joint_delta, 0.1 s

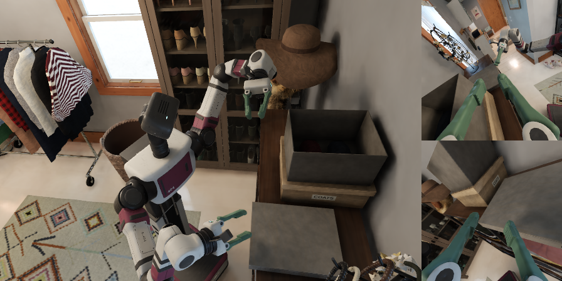R joints 61 37 119 90 -83 52, 510 -65 1447, 29 90 -33, 58 -44 -69, 51. L joints 20 136 92 14 66 -76, 375 199 1630, 43 -82 -37, -90 -36 -26, 25. Torso joints 926. Camera 725 -377 2193, -49 50 -71, 77 63 -9

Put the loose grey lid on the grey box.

R448539514556579574500 L499501500501499500500
